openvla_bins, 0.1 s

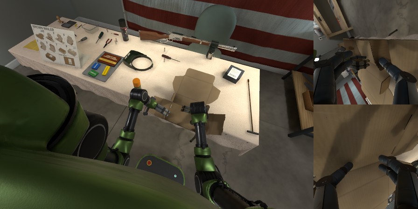R 225 50 881, -25 0 97, -89 -40 -23, 60, tips 0 -39 146, 12 38 147, -12 38 146. L 52 50 807, 78 50 39, -36 -15 92, 61, tips 0 40 146, 12 -38 147, -12 -38 147. Base. Head 24 60. Camera 1563, 0 -50 -87

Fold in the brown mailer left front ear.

128 128 128 128 128 128 171 128 128 128 128 128 128 128 128 128 136 135 126 121 132 134 120 128 127 128 128 128 128 128 128 128 128 128 128 128 128
